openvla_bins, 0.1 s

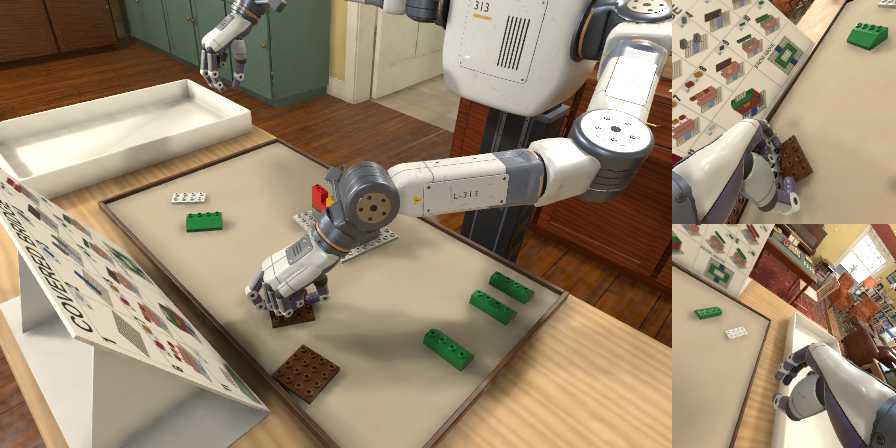R -232 -300 978, -3 80 59, -86 29 -43, 17, tips 15 30 124, 24 63 125, 7 63 125, -10 40 66, -21 39 60. L -68 125 686, -3 81 58, 97 -12 22, 30, tips 16 -16 108, 16 -78 109, 6 -44 69, -10 -40 61, -21 -39 55. Base. Camera 519, 3 -81 -59

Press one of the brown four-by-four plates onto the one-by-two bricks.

128 128 128 128 128 128 46 128 128 128 128 128 128 128 128 128 128 128 128 128 128 128 128 128 128 128 128 128 39 128 128 128 128 128 128 128 128 128 128 128 128 128 128 128 128 128 128
